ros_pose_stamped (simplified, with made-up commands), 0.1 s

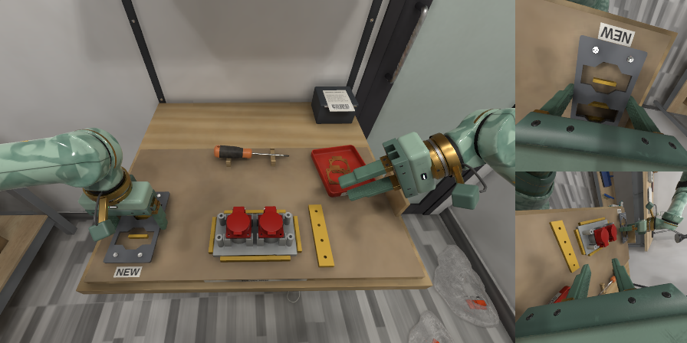R 401 -168 157, -1 82 -57, -2 57 82, 39. L 393 254 39, 0 1 -100, -1 100 1, 91. Base. Head 0 50. Camera 151 0 499, 64 0 -77, 0 -100 0
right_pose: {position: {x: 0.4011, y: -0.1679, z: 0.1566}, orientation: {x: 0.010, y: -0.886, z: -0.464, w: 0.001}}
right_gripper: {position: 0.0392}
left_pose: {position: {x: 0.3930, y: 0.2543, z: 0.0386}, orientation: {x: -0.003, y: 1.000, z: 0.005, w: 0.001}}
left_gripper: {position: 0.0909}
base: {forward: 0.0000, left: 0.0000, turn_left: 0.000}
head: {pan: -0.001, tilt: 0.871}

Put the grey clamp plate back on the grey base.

right_pose: {position: {x: 0.4009, y: -0.1679, z: 0.1565}, orientation: {x: 0.009, y: -0.886, z: -0.464, w: 0.001}}
left_pose: {position: {x: 0.3922, y: 0.2542, z: 0.0542}, orientation: {x: -0.003, y: 1.000, z: 0.005, w: 0.000}}
left_gripper: {position: 0.0831}
base: {forward: 0.0000, left: 0.0001, turn_left: 0.000}
